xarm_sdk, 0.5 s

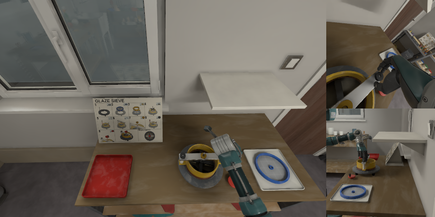R 461 -336 146, 0 0 -100, 43 -90 0, 35, tips 15 21 124, 24 71 125, 6 71 125, -10 40 66, -21 39 60. Base. Camera 134 -8 820, 70 -3 -71, -4 -100 0
arm.set_servo_cartesian([460.5, -336.2, 146.4, 179.7, 0.0, 25.6])
arm.set_gripper_position(308)
arm.move_thumb(14.9, 21.4, 124.0)
arm.move_index(23.5, 71.4, 125.2)
arm.move_middle(6.2, 70.9, 125.3)
arm.move_ring(-9.9, 40.3, 66.1)
arm.move_little(-21.2, 39.0, 59.6)
base.move(0.0, 0.0, 0.0)

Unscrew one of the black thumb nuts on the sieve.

arm.set_servo_cartesian([458.8, -337.5, 147.3, 179.7, 0.1, 25.6])
arm.set_gripper_position(197)
arm.move_thumb(15.0, 27.8, 124.0)
arm.move_index(23.6, 63.2, 125.2)
arm.move_middle(6.2, 66.3, 125.5)
arm.move_ring(-10.0, 40.3, 66.4)
arm.move_little(-20.8, 38.8, 60.0)
